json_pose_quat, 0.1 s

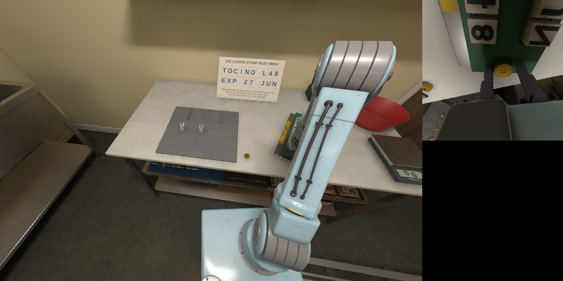R 409 -214 844, 0 0 -100, -30 -95 0, 38. Base. Camera 16 182 1450, 63 -2 -78, -4 -100 0
{"arm": {"position": [0.409, -0.214, 0.844], "rotation": [0.002, 0.988, -0.153, 0.002], "gripper": 0.038}, "base": [0.000, 0.000, 0.000]}

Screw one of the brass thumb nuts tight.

{"arm": {"position": [0.400, -0.214, 0.844], "rotation": [0.001, 0.996, 0.095, 0.002]}}
